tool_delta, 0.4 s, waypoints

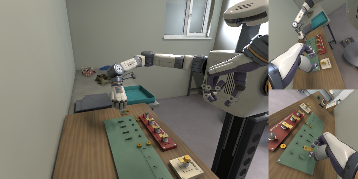R -64 365 645, -4 100 1, 30 2 -95, 6, tips 15 31 124, 16 60 126, 7 44 68, -9 41 60, -21 40 55. L 251 165 365, 0 100 0, 54 0 -84, 25, tips 15 -27 124, 24 -67 125, 6 -67 125, -10 -40 66, -21 -39 59. Base. Camera 457, 0 35 94, 100 0 0

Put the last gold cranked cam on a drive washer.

R599487495506494507494t501505499i500494498m500501498r500500500l500501499 L500499500500500500501t500500500i500499500m500499500r500500499l500500500 B500500500
